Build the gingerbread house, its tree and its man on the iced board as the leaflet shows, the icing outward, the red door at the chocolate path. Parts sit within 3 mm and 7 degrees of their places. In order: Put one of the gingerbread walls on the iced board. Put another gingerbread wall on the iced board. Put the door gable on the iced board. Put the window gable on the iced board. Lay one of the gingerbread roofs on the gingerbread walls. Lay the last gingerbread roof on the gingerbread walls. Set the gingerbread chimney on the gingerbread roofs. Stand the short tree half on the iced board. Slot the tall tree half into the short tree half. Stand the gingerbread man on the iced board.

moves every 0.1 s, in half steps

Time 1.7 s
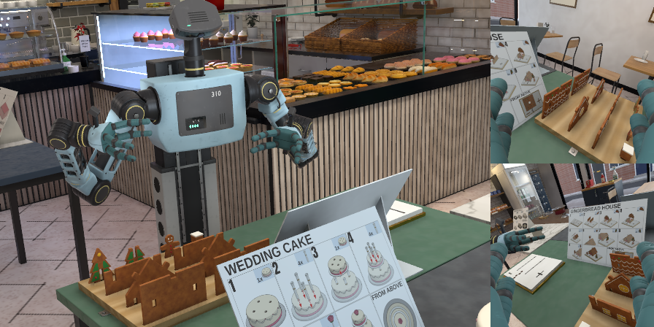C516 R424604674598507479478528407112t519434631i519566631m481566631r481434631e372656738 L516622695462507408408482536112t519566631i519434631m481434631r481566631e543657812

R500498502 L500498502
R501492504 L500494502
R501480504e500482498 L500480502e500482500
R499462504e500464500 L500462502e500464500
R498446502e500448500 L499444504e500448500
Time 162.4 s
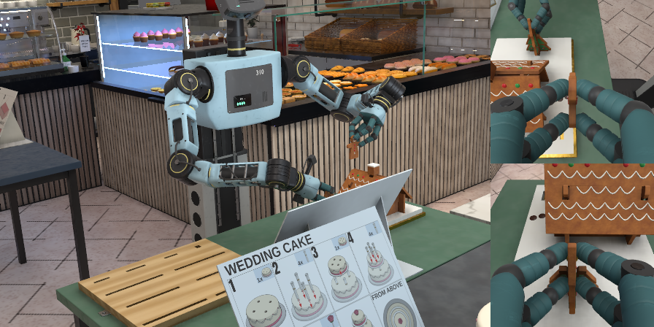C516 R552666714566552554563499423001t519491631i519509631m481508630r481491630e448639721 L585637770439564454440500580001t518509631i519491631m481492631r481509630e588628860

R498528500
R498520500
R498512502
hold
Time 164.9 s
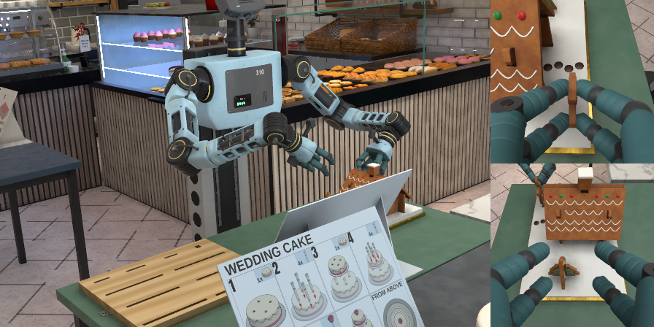C516 R548637704560564548563500422039t519472631i519528631m481528631r481472631e450627710 L590667768440564451437500578001t518509631i519491631m481492631r481509630e582635859

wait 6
R498500500
L500498502
hold
hold
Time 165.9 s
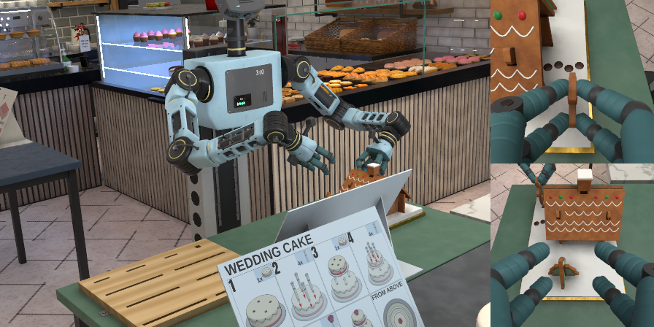C516 R548637704560564548563500422039t519472631i519528631m481528631r481472631e450627710 L591667768440564451437500578001t518509631i519491631m481492631r481509630e582635859

L498498500
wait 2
L496502501
L496508501
L496512501
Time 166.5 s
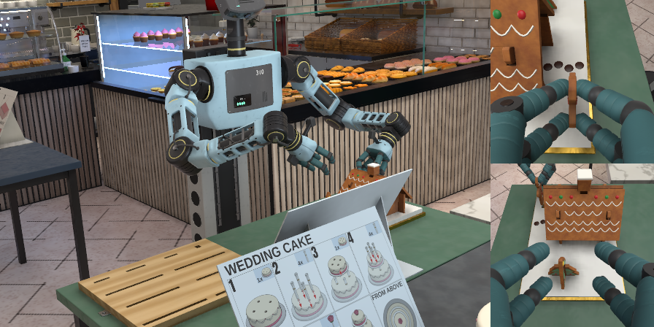C516 R548637704560564548563500422039t519472631i519528631m481528631r481472631e450627710 L590667768440564452437500578001t518509631i519491631m481492631r481509630e582635859

L498514500
L498514500
L498514500
L498514500
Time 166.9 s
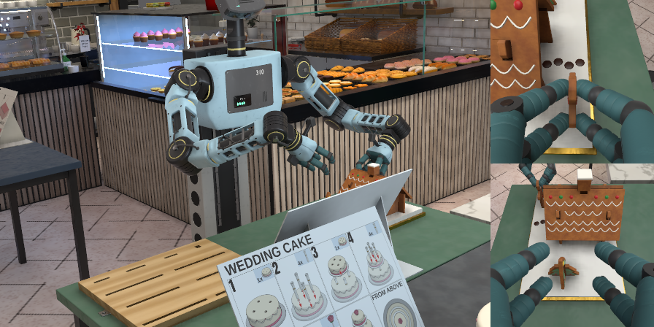C516 R548637704560564548563500422039t519472631i519528631m481528631r481472631e450627710 L591670767440564451437500578001t518509631i519491631m481492631r481509630e581635859

L498514500
L498514500
L498514500
L498512500
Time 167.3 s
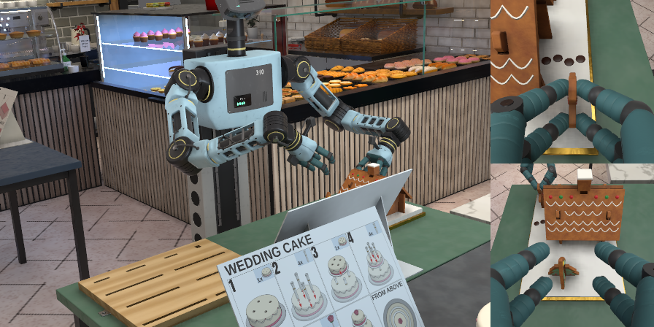C516 R548637704560564548563500422039t519472631i519528631m481528631r481472631e450627710 L591672767440564451437500578001t518509631i519491631m481492631r481509630e581636858

L498510502
hold
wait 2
L498500500t500493498i500514494m500514493r500488495
Lt500498499i500504498m500504498r500497498
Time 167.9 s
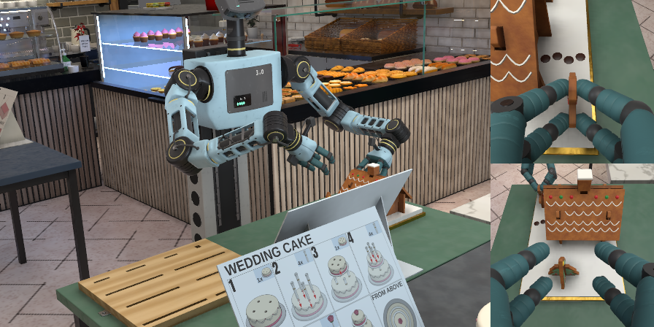C516 R548637704560564548563500422039t519472631i519528631m481528631r481472631e450627710 L591673768440564451437500578002t518509631i519491631m481491631r481509631e581636858

Lt500501500i500499500m500499500r500501500
Lt500503500i500496500m500496500r500503500
Lt500505500i500494500m500494500r500505500
Lt500507500i500492500m500492500r500507500
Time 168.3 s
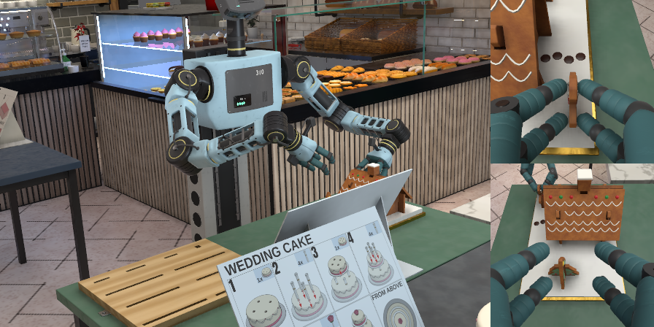C516 R548637704560564548563500422039t519472631i519528631m481528631r481472631e450627710 L591673767440564452437500578010t518513631i519487631m481487631r481513631e581636858

Li500494500m500494500r500505500
Li500497500
L500492502t500503500i500497500m500496500r500504500
L508472509
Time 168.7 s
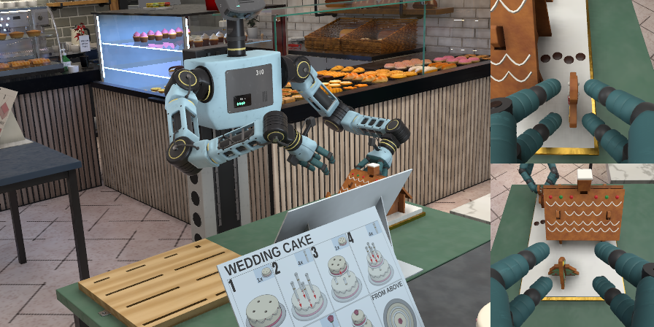C516 R548637704560564548563500422039t519472631i519528631m481528631r481472631e450627710 L591673767440564451437500578021t518519631i519482631m481481631r481518631e581636858

L513444518t500507500i500493500m500493500r500507500
L506416534t500509500i500491500m500491500r500509500
L492396546
L471386558
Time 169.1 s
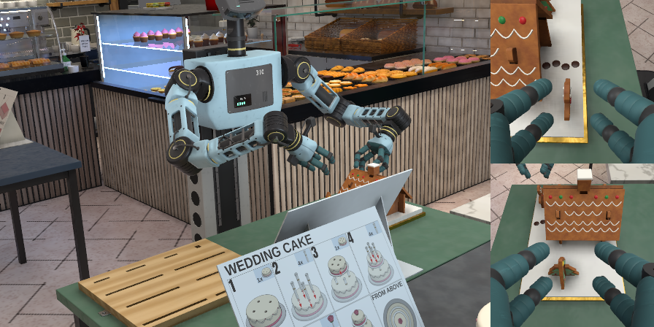C516 R548637704560564548563500422039t519472631i519528631m481528631r481472631e450627710 L592660772441564451437500577037t518527631i519473631m481473631r481527631e582633862

L460382562t500506500i500493500m500494500r500507500
L455394558i500494500m500494500
L462414549
L473446531t500502500
